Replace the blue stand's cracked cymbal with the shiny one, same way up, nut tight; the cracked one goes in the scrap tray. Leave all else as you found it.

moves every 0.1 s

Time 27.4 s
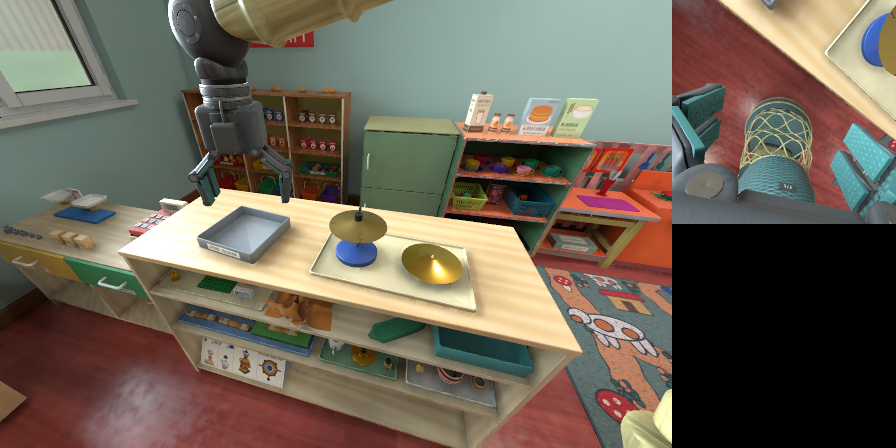C534 R464552342500600500600500508112e575472304

hold
B498500495
B493500482
B487500465
B481501450
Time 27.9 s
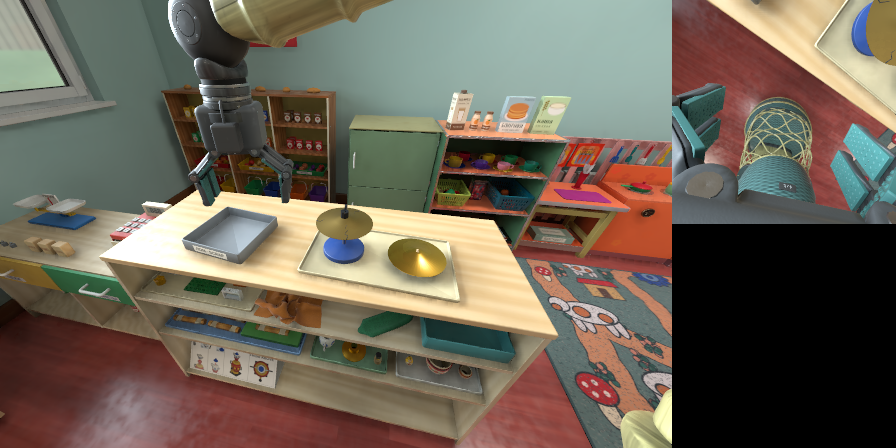C534 R464552342500600500600500508112e573472307

R502499499 B477501439
B475502434
B475502433
B477501440
B480501450
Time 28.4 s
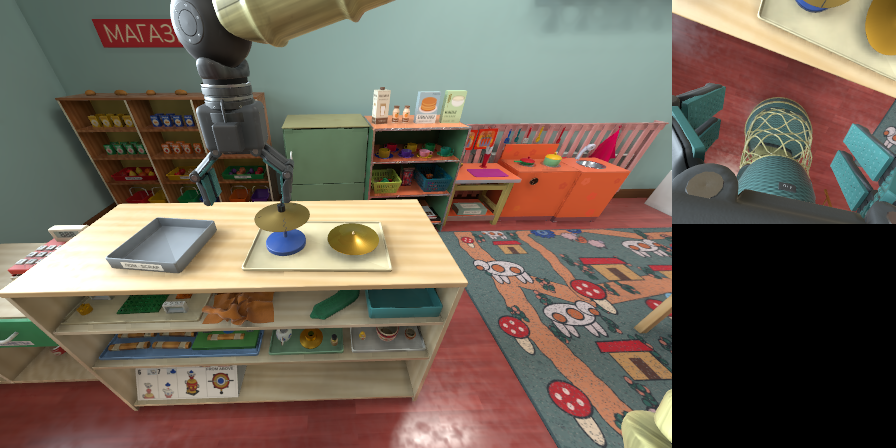C534 R464552342500600500600500508112e574472307

B485501462
B491500478
R498500501
R497501501
hold
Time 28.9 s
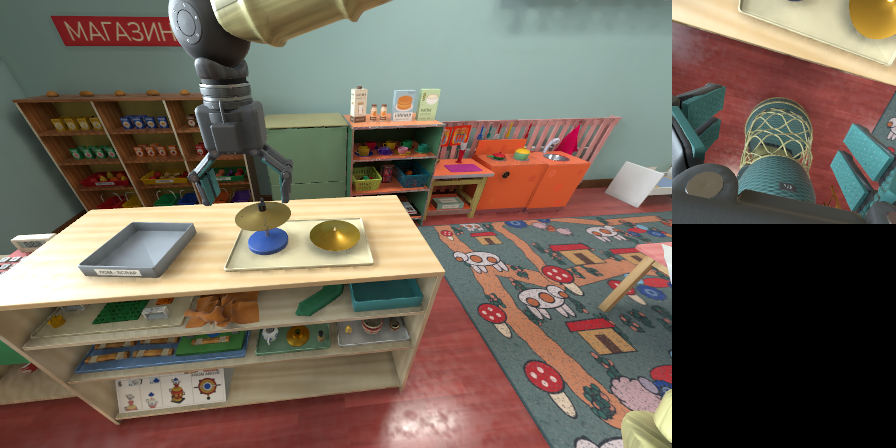C534 R464552342500600500600500508112e576472304

hold
hold
hold
R498500507500500500460
R497501515500500500460
